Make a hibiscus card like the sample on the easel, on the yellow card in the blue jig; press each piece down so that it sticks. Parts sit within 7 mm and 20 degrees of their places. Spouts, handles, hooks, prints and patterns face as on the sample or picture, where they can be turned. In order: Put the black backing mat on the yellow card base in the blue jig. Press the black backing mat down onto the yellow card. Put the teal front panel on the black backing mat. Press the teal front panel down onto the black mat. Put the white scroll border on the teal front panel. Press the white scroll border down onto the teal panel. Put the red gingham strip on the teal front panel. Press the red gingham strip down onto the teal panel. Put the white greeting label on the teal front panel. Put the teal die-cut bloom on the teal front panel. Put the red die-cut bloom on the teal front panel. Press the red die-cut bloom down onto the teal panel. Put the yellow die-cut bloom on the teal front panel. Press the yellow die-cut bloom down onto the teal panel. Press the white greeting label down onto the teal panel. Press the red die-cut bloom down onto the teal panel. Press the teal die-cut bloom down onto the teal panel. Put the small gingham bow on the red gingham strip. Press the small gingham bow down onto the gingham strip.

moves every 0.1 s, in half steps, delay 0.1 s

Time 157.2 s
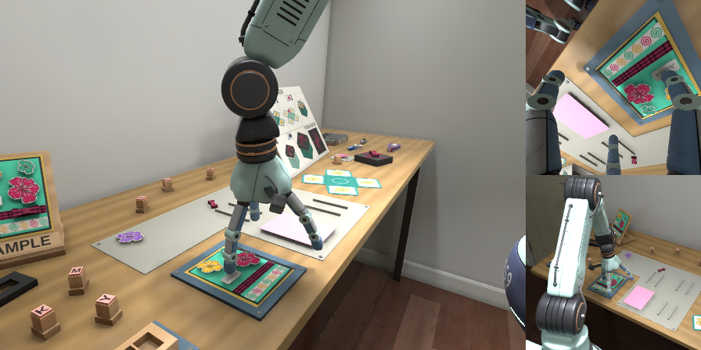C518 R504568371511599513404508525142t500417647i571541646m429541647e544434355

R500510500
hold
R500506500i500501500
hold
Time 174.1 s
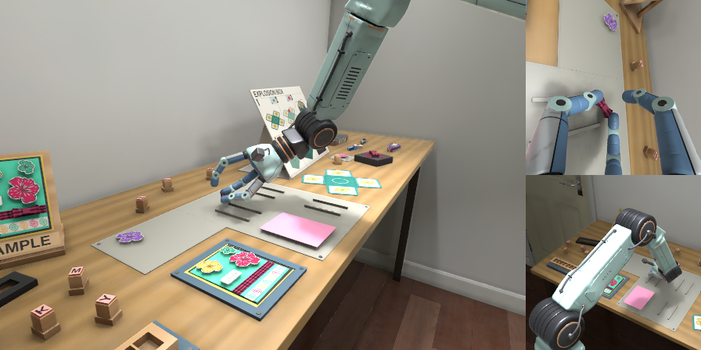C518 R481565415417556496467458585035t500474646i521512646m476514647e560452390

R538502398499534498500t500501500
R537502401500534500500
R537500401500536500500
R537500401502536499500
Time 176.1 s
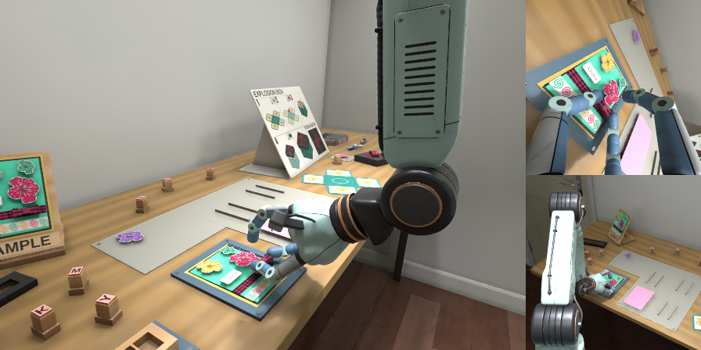C518 R500569363431557545523459588035t500474646i521512646m477513647e544447339

Ri499500500
R500502500
hold
hold
Rm501499499
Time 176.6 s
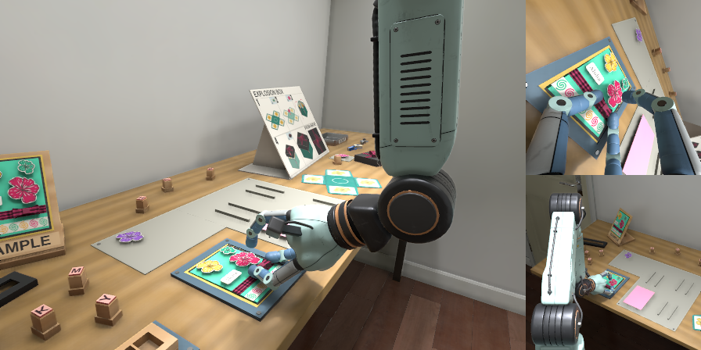C518 R500570363431557545523459588034t500474646i520512646m477513647e543448339

Rm501500500
R498498501t500499500i501501500m499501500
Rt500496500i503502500m497502500
Rt500494500i505503500m495502500
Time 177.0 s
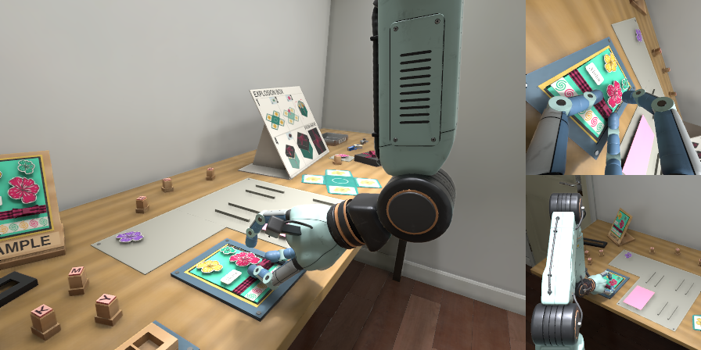C518 R500570363431557545523459588036t500473646i521512646m476514647e543447339

Rt500493500i507504501m494503500
Rt500496500i506503501m496502500
Ri505503501
Rt500498500
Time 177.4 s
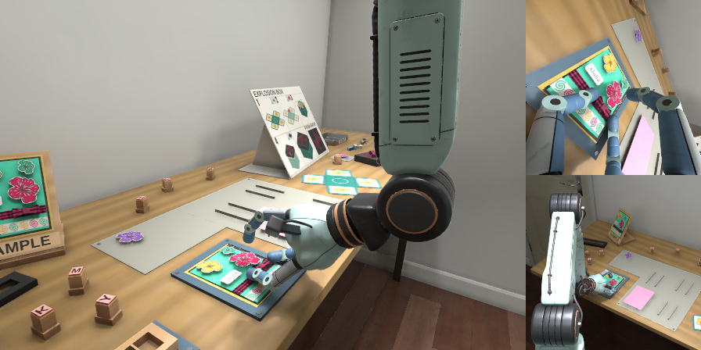C518 R500570363431557545523459588049t500468646i527516647m471516647e543447339

hold
R500500500
R500498500t500498501
Rt500498501
R498492501
R500484500t500501500
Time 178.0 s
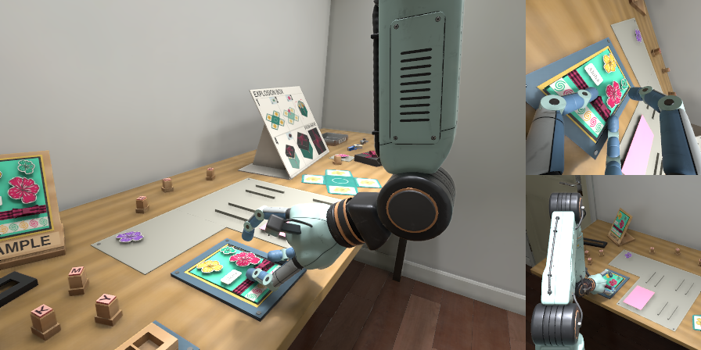C518 R500569363431557545523459588051t500466647i529517647m471517647e544447339

R500482500t500501500
R500484500
R500490500
R500496500
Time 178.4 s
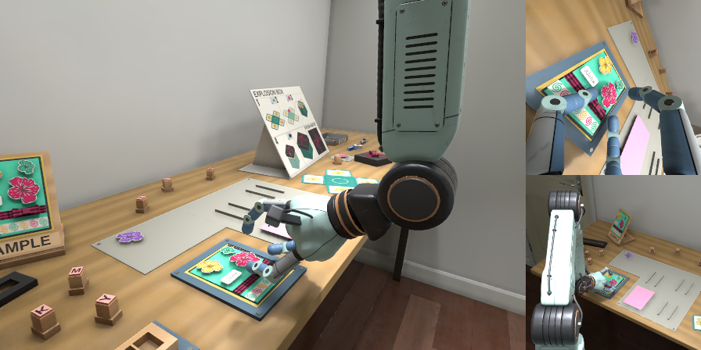C518 R500566363431557545523459588051t500467647i529517647m471517647e546443339

hold
hold
R507500510
R513502520
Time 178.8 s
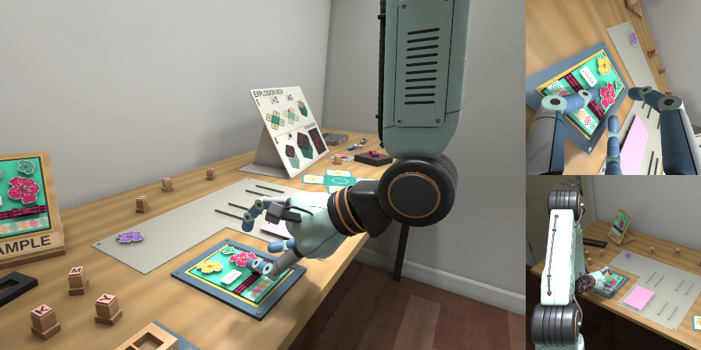C518 R500566364431557545523459588051t500467647i529517647m471517647e546443340

R519506529
R518512527
R512514517
R505514507
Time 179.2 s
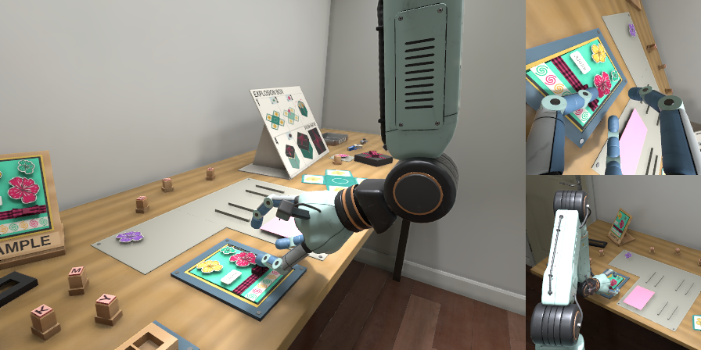C518 R504568369431557545523459588051t500467647i529517647m471517647e545445345

R500510500
Rt500498500
R501506502501500497500
Rt500496501
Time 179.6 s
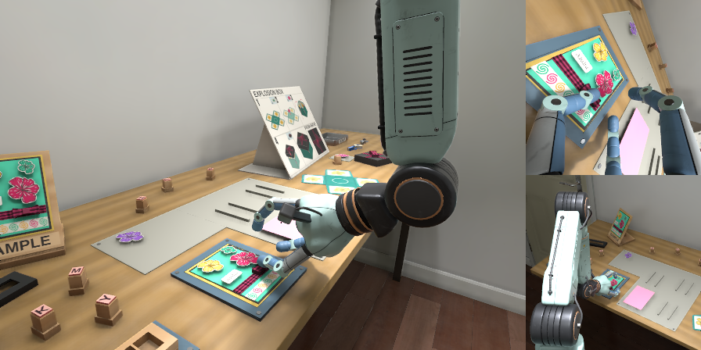C518 R504568369430556544523459588049t500469646i529517647m471517647e544446345

Rt500495501
hold
R501504502t500489502i505503500m495503500
R501492502t500480501i510506500m490506500
R500480500t500478501
R500470500t500480500
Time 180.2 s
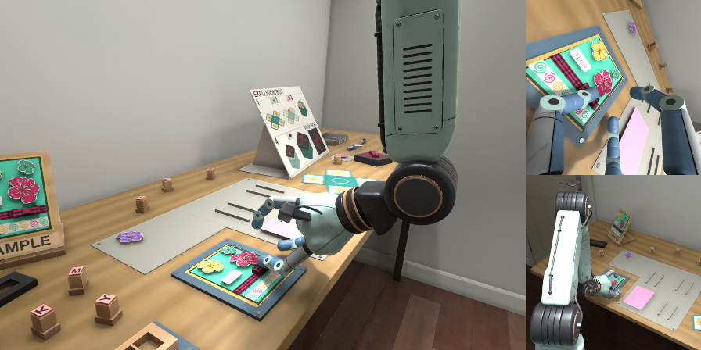C518 R504567369431557544523459588065t500458647i534520647m465520647e546444345

R501460502t500498500
R500448520500504500500t500506500
R501442543500510500500t500508500i501500500
R503450566500514500500t500505500
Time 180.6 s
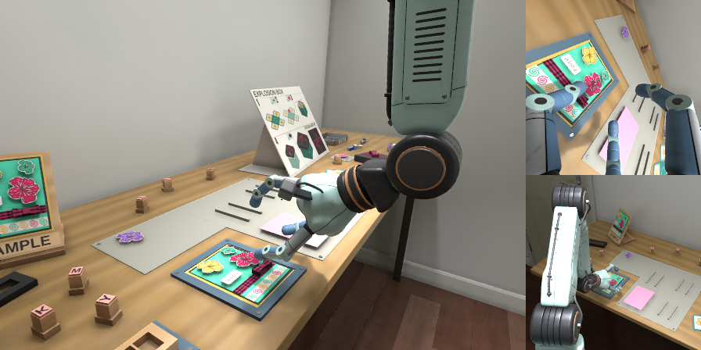C518 R504557372432557546525459588076t500451647i538522647m461522647e554433347

R504464583500518500500
R504470590500520500500
R504472590500520500500t500501500
R504472590500520500500
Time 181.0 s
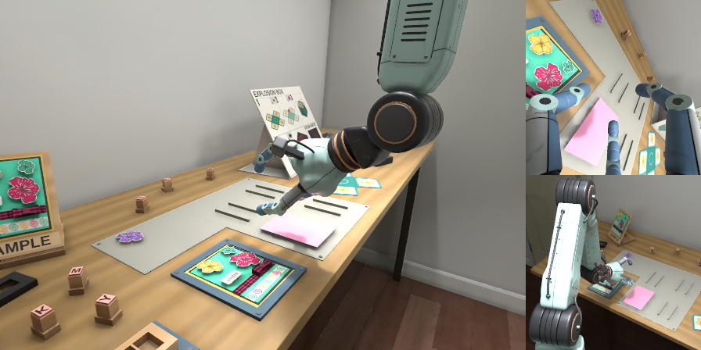C518 R505549390438557554536459584074t500454647i539522647m461522647e562428355

R504472590500520500500
R504472583502518499500
R502476574502516499500
R503482556500514500500
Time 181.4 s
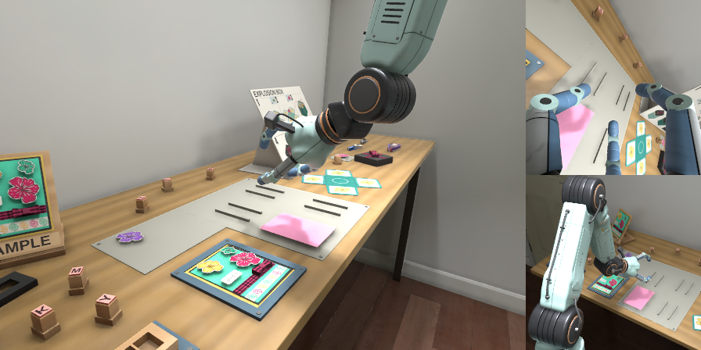C518 R506543410447557562547459578074t500455647i539522647m461522647e567425361

R502488539500510500500
R502494519
hold
hold
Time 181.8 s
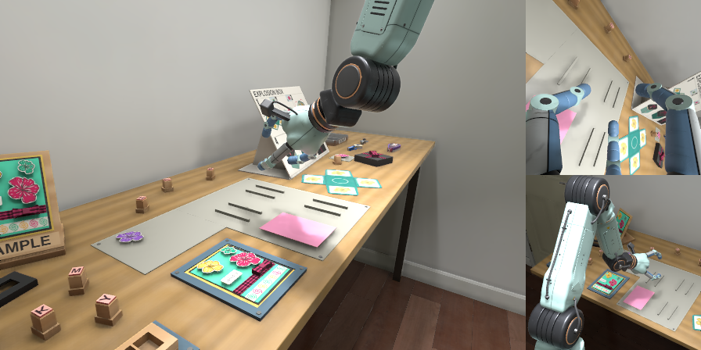C518 R507541417450557565551459575074t500455647i539522647m461522647e568424362

R499500498
hold
hold
hold
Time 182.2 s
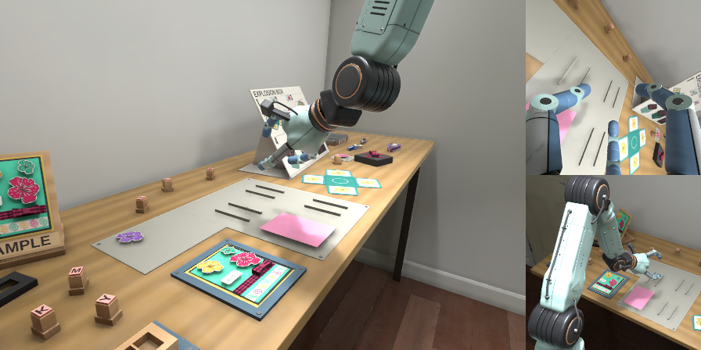C518 R507541417450557565551459575074t500455647i539522647m461522647e568424362

hold
hold
hold
hold
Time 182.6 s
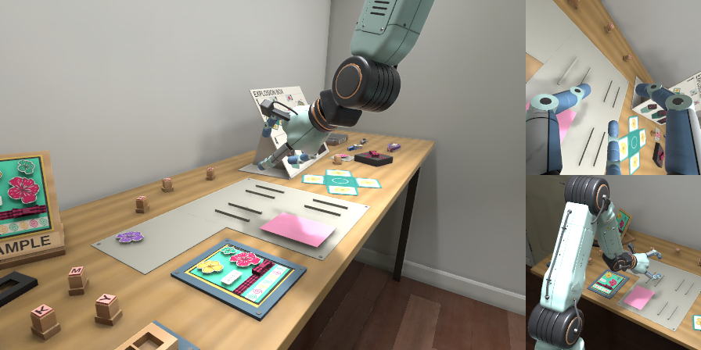C518 R507541417450557565551459575074t500455647i539522647m461522647e568424362

done
